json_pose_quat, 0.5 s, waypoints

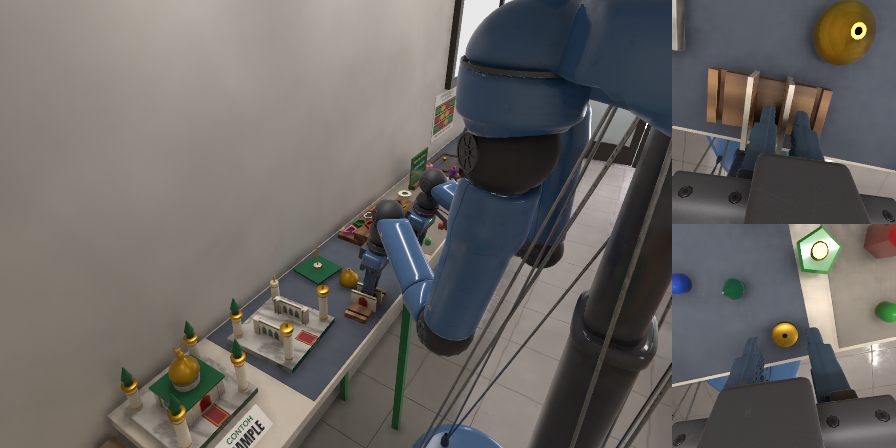R 377 -288 57, 16 -1 -99, -6 -100 0, 43. L 394 -45 59, 17 1 -98, 6 -100 0, 18. Base. Camera -12 735 754, 48 -72 -50, -84 -55 -1
{"right": {"position": [0.377, -0.288, 0.057], "rotation": [0.005, 0.996, -0.031, 0.081], "gripper": 0.043}, "left": {"position": [0.394, -0.045, 0.059], "rotation": [0.004, -0.996, -0.028, -0.087], "gripper": 0.018}, "base": [0.000, 0.000, 0.000]}

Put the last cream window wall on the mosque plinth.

{"left": {"position": [0.395, -0.045, 0.044], "rotation": [0.004, -0.996, -0.024, -0.087], "gripper": 0.000}}
